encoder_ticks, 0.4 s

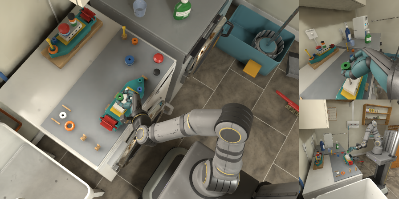R joints 63 24 72 139 58 -58 22, 501 -50 165, 81 12 -57, 15 -99 0, 13, tips 12 22 104, 13 56 105, 6 38 53. Torso joints 578. Base. Camera 244 220 1264, 14 -28 -95, -82 -57 5
2761,2315,2865,3628,2711,1390,2299,13,12,22,104,13,56,105,6,38,53,578,0,0,2048

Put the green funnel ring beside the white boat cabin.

2732,2337,2847,3631,2701,1365,2307,0,13,31,102,14,47,102,6,38,53,579,0,0,2048
